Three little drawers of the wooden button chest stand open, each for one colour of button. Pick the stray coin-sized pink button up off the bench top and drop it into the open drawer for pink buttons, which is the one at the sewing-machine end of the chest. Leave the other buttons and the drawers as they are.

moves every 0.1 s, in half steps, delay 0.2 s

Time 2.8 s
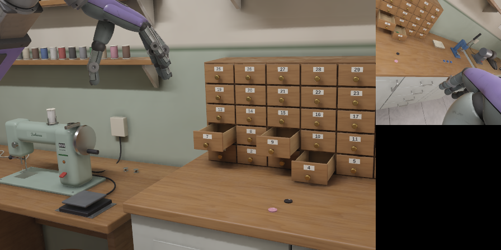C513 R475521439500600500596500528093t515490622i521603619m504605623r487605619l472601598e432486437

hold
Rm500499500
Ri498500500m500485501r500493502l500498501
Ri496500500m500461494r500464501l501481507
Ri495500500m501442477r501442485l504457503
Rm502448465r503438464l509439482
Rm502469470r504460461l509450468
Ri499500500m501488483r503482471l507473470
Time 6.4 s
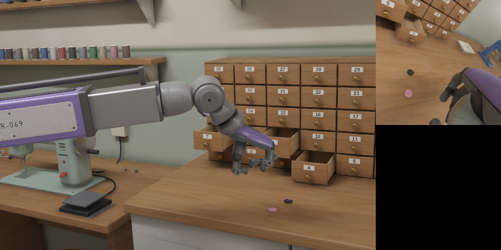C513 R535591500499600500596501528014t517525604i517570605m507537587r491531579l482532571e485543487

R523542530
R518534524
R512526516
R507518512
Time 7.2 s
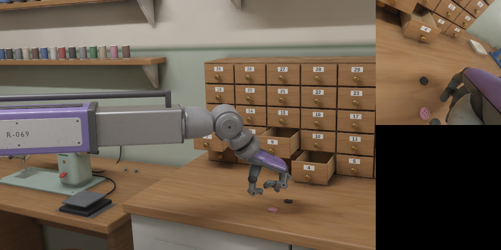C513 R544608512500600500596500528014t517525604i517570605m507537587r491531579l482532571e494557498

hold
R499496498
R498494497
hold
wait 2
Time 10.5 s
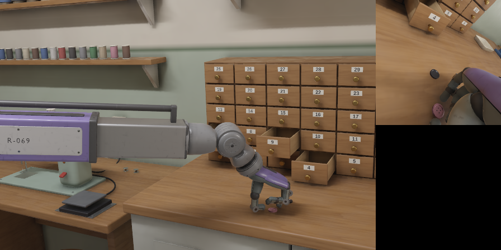C513 R546619514500600500596500528014t517525604i517570605m507537587r491531579l482532571e495566499

hold
R500498500
R500500500
R499500498
R499500498
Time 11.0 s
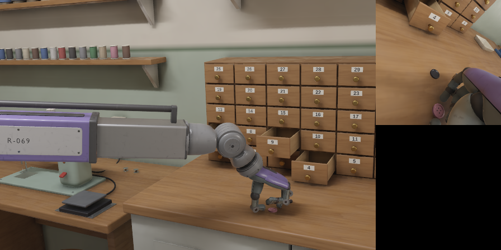C513 R546619514500600500596500528014t517525604i517570605m507537587r491531579l482532571e495566499

R499500498
R499500498
R499500498
hold
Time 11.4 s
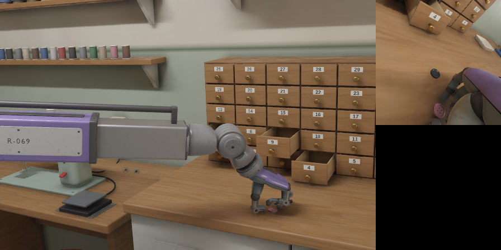C513 R546620514500600500596500528014t517525604i517570605m507537587r491531579l482532571e496566499

Ri500501500
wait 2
Rt500503500i500497500
R500498497t500505500i500496500
hold
Ri500496500
Rt500502500i500496500
Ri500496500
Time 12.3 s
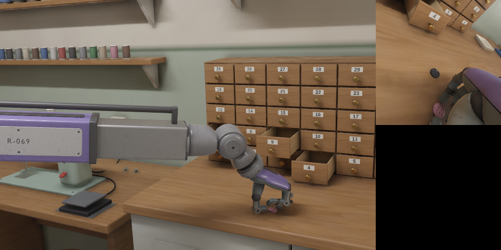C513 R546620513500600500596500528008t517528604i518567605m507536587r491531579l482532571e496567498

Rt501502500i501495499
Rt501503500i501495499
Rt500499500i500499500
Rt500501499i500499499m500499498r500500498l501500499
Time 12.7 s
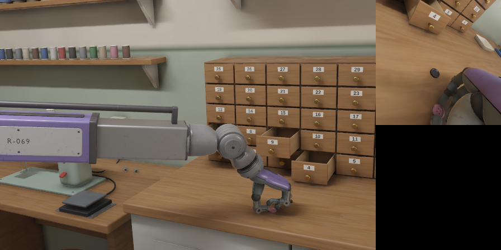C513 R546620513500600500596500528004t517531604i518563605m507536587r491531579l482532571e496567498

Rt500503498i500498498m500498496r500499496l501499497
Rt500505498i501496498m500498496l502499496
Rt500503499m500498496r500499496l502499496
R499492498t500501499i501497499m500498496r500499496l502499496
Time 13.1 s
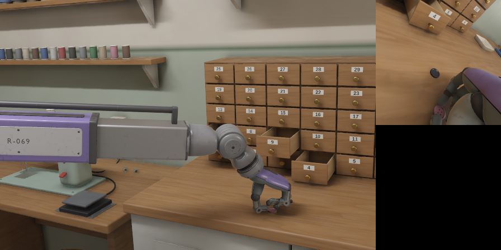C513 R546620513500600500596500528002t518531604i519561604m507536585r492531577l482532570e496567499

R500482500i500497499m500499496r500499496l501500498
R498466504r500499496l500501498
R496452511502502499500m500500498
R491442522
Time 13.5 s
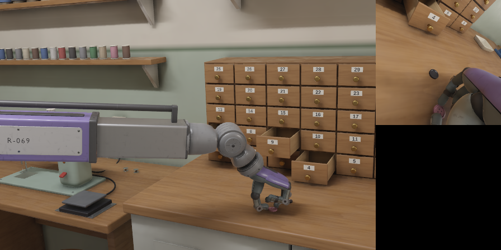C513 R546618513500600500596500528000t518532604i519562604m507533580r492530573l483530565e496565499

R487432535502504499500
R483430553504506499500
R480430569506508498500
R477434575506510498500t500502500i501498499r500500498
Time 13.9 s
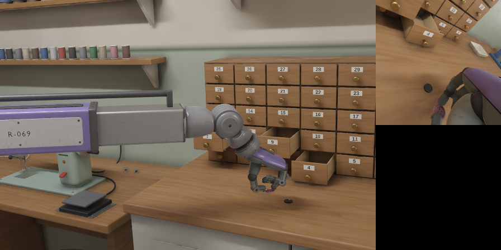C513 R545606518501600501596499526000t518533603i519561604m507533578r492529571l483531563e494555503

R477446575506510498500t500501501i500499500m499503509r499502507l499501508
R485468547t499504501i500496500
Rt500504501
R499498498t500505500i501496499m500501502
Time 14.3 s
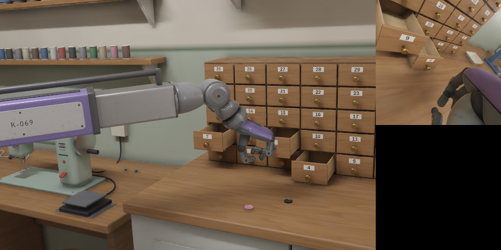C513 R540593534502600505598497519000t518534603i519558603m507534580r492530572l482531564e488545516

R498498497500500500500t500501500i499503501l501501501
R497500492t500495500i499508501
R493506485t500491500i498511502
R488514471498502501500t499490499i498511501
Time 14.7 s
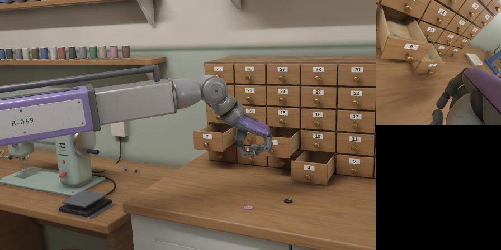C513 R540591536502600505598497519000t518538604i520555603m506536587r491531579l481532570e488544518

R483520458498504501500t500491501i499509501
R480526447497506502500t499494500
R478534441494508502500t500496500
R479538446494508502500
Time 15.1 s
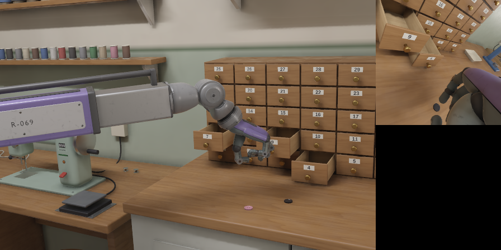C513 R538595531502600504598497517009t517528603i517568605m506536587r491532579l482532570e486546514

R483536455497506502500
R487534467498504501500
R490530477
R493524485498502501500
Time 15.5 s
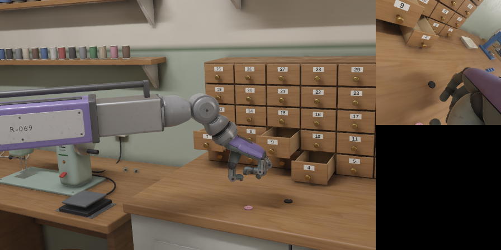C513 R533603520500600501599500512014t517524603i517571605m506536587r491532579l482532570e482552507

R496516491
R498508497
R499502498
hold
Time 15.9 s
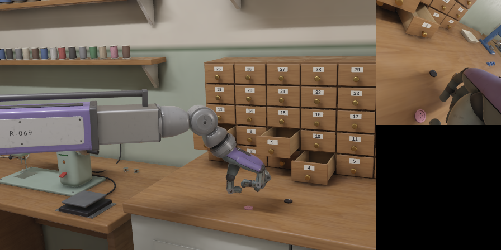C513 R532609516500600500599500511014t517524603i517571605m506536587r491532579l482532570e480557504

hold
hold
R498510504
R496524508
R496534508
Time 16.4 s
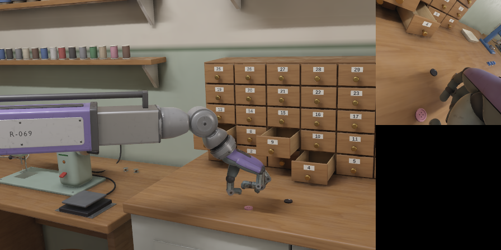C513 R532609516500600500599500511014t517524603i517571605m506536587r491532579l482532570e480557504

R499536506
R500528503499500498500
R498518501
R499508498
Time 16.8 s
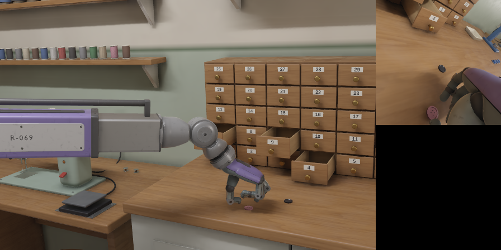C513 R532617518500600500599500511014t517524603i517571605m506536587r491532579l482532570e480563506

R499504498
hold
R499500498
R499500498
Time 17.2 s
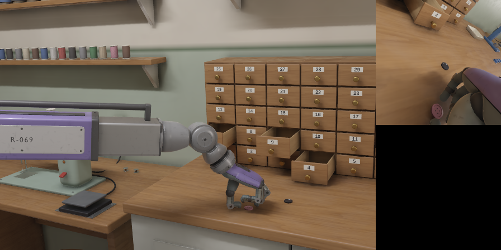C513 R532619518500600500599500511014t517524603i517571605m506536587r491532579l482532570e480566506

R499500498
R499500498
R499502498
hold
hold
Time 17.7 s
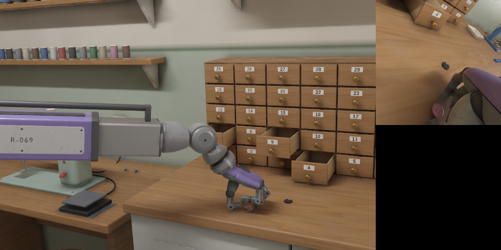C513 R532619518500600500599500511014t517524603i517571605m506536587r491532579l482532570e480566506

R497500500
hold
R499500498
hold
Rt500501500i500499500
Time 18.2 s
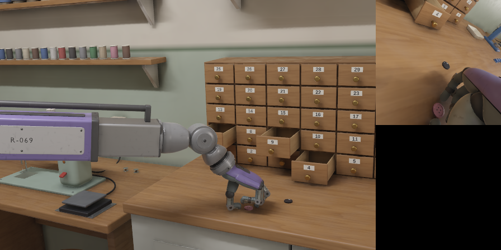C513 R532620518500600500599500511014t517524603i517571605m506536587r491532579l482532570e480566506

Rt500504500i500496500
R502500499
Rt500504500i500496500
Ri500496500
Rt500502501i500496500
Rt500502501i500496500
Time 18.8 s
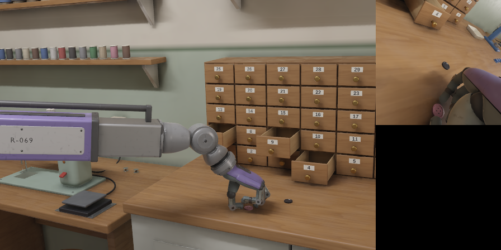C513 R532620518500600500599500511008t517528604i518567605m506536587r491532579l482532570e480566506

Rt500503500i500496499
Rt500503500i500495500
Rt500503500i500496500
Rt500499499i500499500r500500499
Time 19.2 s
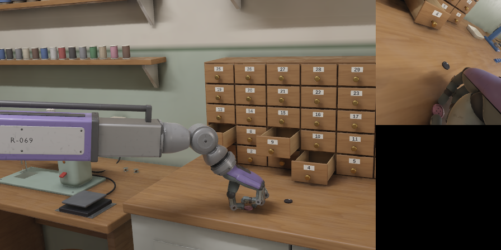C513 R532620518500600500599500511003t517531604i518563604m506536587r491532579l482532570e480567506

Rt501502498i501498498m500499497r501499496l501500498
R499500498m500498496l501499496
Rt501505498i501497498m500498496r500499496l502499496
Ri500496499m500498496r500499496l502499496
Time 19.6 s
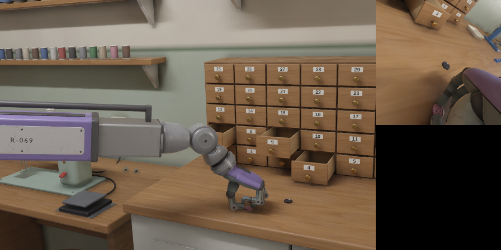C513 R532620518500600500599500511002t517531604i519561604m506536585r491531577l482532569e480567506

R499500498m500498496r500499496l501499496
Rm501499496r500499496l501499496
Rm501499496r500499496l501500497
Rt500503498m500499496r500499496l501500497
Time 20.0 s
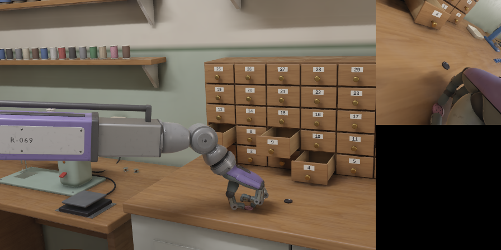C513 R532620518500600500599500511000t518533604i518562604m506533580r492530573l483531564e480566506

hold
R499498498m500500497r500499496l500500498
R499490498
R500480500
R499464506m500500498r500500497
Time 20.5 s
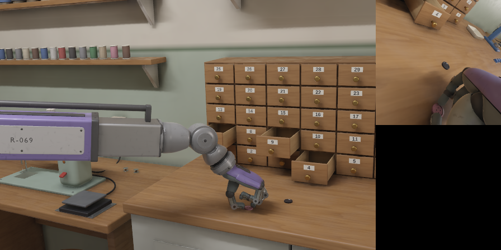C513 R532619518500600500599500511000t518533604i518562605m507532575r492529569l483530559e480566506

R497448512502500499500
R495434526503500498500
R493426543504502499500
R491424560504502499500
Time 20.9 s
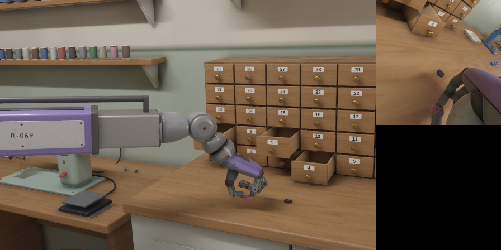C513 R532611520501600500599499511000t518533604i518562605m507532573r492529567l483530559e480561507

R490426573506502498500
R489434581508504497500
R487442588508504497500
R486450594508504497500
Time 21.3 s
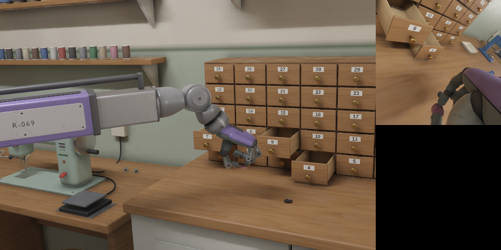C513 R530595534502600504600498509000t518533604i518562605m507532573r492529567l483530559e478548517

R486454597508504497500
R486462597508502497500
R484468601509502496500
R485474602508502497500
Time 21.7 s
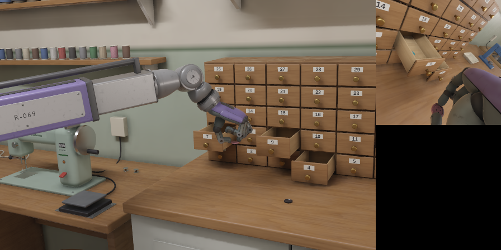C513 R527585555505600509600495505000t518533604i518562605m507532573r492529567l483530559e475539533

R485480599508504497500
R484488601
R484496598506502498500
R486506587
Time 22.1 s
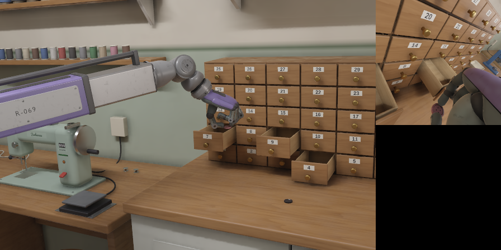C513 R524580578507599513600492502000t518533604i518562605m507532573r492529567l483530559e472536551

R487516575
R488522557
R490524540
R494522525t498502498i501495497r500501498
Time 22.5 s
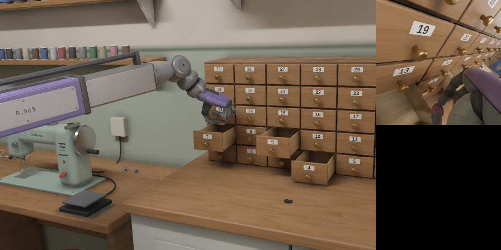C513 R521582597508599515600491502000t518533604i518562605m507532573r492529567l483530559e470537568

R495518514
R497510502
R499502498
hold
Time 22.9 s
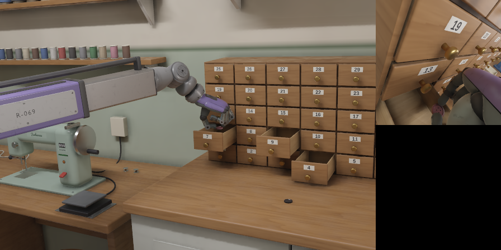C513 R520587603508598515600491502000t517533604i518562605m507532573r492529566l483530558e470542574

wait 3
Rt500501499i501497498
Rt500501500i500499500r500500499
Rt500499500i500501500r500500501l501500500
Rr499500500l499500500
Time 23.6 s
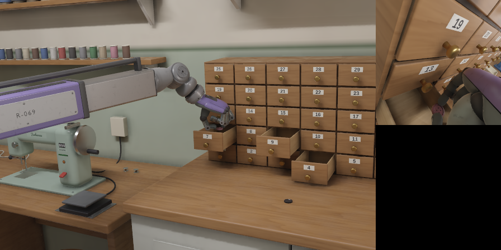C513 R520588603508598515600491502000t517533604i518562605m507532573r492529566l483530558e470542574

Rt500498500i500502500r500500499l499500500
Rt500496501i499504501m500501506r500500503l500500502
Rt500495501i499505501m499502509r500502505l500501509
Rt500496500m499502510r499501506l500501508
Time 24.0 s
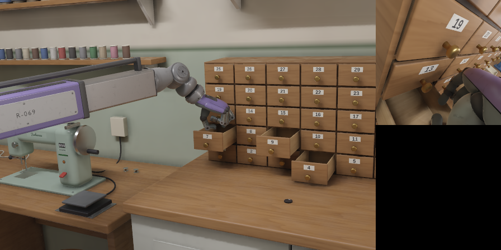C513 R520588603508598515600491502001t517532604i518563605m507532573r492529567l482530558e470542574

Rm500501503r499502505l500501504
Rm500501503l500501502
R496496495m500501503r500501503l500501502
R496490491
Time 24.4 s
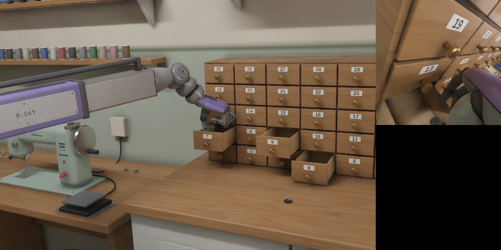C513 R520588603508598515600491502009t517527604i517568606m506534582r492531573l482531565e470542574

R491482484m500501503r500500502l500501502
R486476475m500501502r500500502l500501504
R482470466m500501502
R476462455
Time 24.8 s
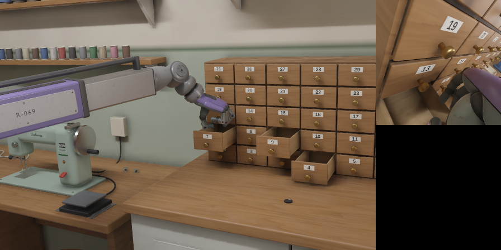C513 R520586601508598515600491502010t517527604i517568606m506535585r492532576l482532567e469541573

R469458443
R464456434
R462456431
R464464437
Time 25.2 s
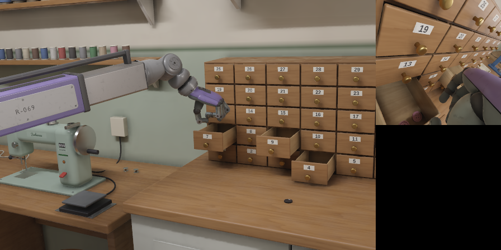C513 R515579592508598516600491502010t517527604i517568606m506536587r492532578l482533570e463535564

R470474448
R481482462
R490488477
R494494489
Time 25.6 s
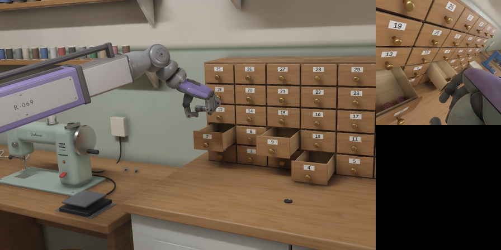C513 R507571579508598516600491502010t517527604i517568606m506536587r492532578l482533570e456529552

hold
hold
hold
hold
